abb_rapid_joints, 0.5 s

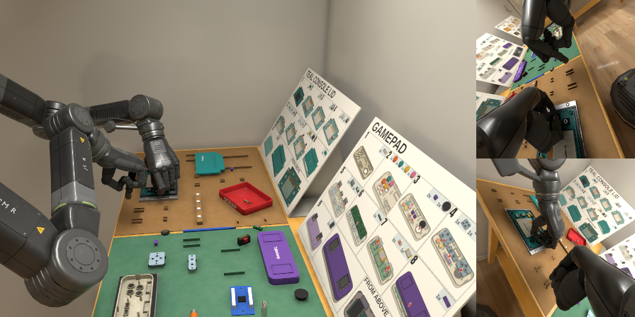R joints 40 15 -64 125 13 -105 59, 356 11 65, 0 0 -100, 98 22 0, 0, tips 21 44 80, 17 47 124, 6 43 74, -10 40 66, -22 38 60. L joints 40 32 -43 95 74 -77 -45, 440 100 10, 1 0 -100, -9 100 0, 3, tips 17 -34 106, 18 -60 107, 7 -43 74, -10 -41 66, -22 -39 60. Torso joints 333. Base. Camera 279 -889 538, 33 85 -41, 93 -36 -1
T_ROB_R: MoveAbsJ [40.1,15.3,-63.8,124.9,13.0,-105.0,59.1], vmax, fine, tool0;
T_ROB_R: g_MoveTo 0.0;
T_ROB_R: Set_thumb [21.3,44.0,80.3];
T_ROB_R: Set_index [17.4,46.7,124.2];
T_ROB_R: Set_middle [6.4,43.3,74.2];
T_ROB_R: Set_ring [-9.9,40.2,66.1];
T_ROB_R: Set_little [-22.1,38.4,59.7];
T_ROB_L: MoveAbsJ [39.7,31.5,-42.9,94.6,74.0,-76.7,-45.2], vmax, fine, tool0;
T_ROB_L: g_MoveTo 2.6;
T_ROB_L: Set_thumb [17.5,-34.2,106.2];
T_ROB_L: Set_index [18.1,-60.2,107.4];
T_ROB_L: Set_middle [6.6,-43.4,74.3];
T_ROB_L: Set_ring [-10.3,-40.7,66.1];
T_ROB_L: Set_little [-21.6,-38.8,59.7];
Set_torso [332.9];
Set_base [0.0,0.0,0.0];

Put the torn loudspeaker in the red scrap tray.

T_ROB_R: Set_thumb [22.2,44.5,80.2];
T_ROB_R: Set_index [17.7,46.6,124.0];
T_ROB_R: Set_middle [6.6,43.4,74.3];
T_ROB_R: Set_ring [-9.9,40.2,66.4];
T_ROB_R: Set_little [-22.2,38.3,59.6];
T_ROB_L: MoveAbsJ [39.7,31.5,-42.9,94.5,74.0,-76.8,-45.2], vmax, fine, tool0;
T_ROB_L: g_MoveTo 1.1;
T_ROB_L: Set_thumb [17.5,-33.6,106.2];
T_ROB_L: Set_index [18.3,-56.9,107.7];
T_ROB_L: Set_middle [5.7,-43.7,74.6];
T_ROB_L: Set_ring [-10.3,-40.7,66.2];
T_ROB_L: Set_little [-21.4,-38.8,59.7];
